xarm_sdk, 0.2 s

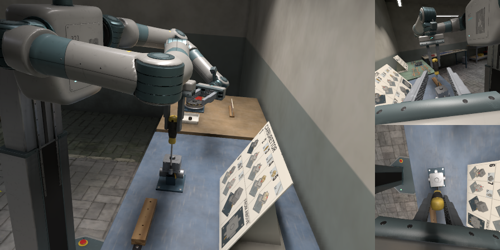R 429 46 250, 0 0 -100, 100 -3 0, 33. L 450 262 286, -17 -99 -3, -99 17 1, 56. Base. Camera 743 -910 660, -25 90 -37, 96 29 6
right.set_servo_cartesian([429.3, 45.7, 249.7, 180.0, -0.1, 88.3])
right.set_gripper_position(217)
left.set_servo_cartesian([449.7, 262.3, 286.1, 169.8, -88.2, -89.5])
left.set_gripper_position(373)
base.move(0.0, 0.0, 0.0)

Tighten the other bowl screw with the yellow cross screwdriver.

right.set_servo_cartesian([430.5, 45.7, 245.9, 180.0, 0.0, 67.8])
right.set_gripper_position(0)
left.set_servo_cartesian([449.8, 262.4, 286.0, 170.1, -88.2, -89.7])
